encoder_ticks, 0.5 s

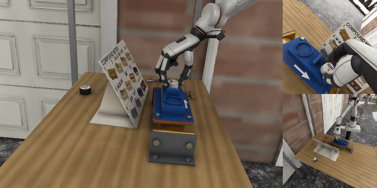R joints 34 19 108 36 35 -80, 611 -261 174, 0 0 -100, 100 3 0, 36, tips 21 40 176, 33 97 178, 8 97 178, -15 61 79, -31 60 72. Torso joints 575. Base. Camera 874 636 516, -14 -91 -40, -99 12 6
2439,2262,3272,2462,2441,1136,36,21,40,176,33,97,178,8,97,178,-15,61,79,-31,60,72,575,0,0,2048

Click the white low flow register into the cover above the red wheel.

2439,2271,3276,2477,2431,1122,21,24,74,164,31,79,173,8,79,171,-15,62,79,-30,59,73,575,0,0,2048
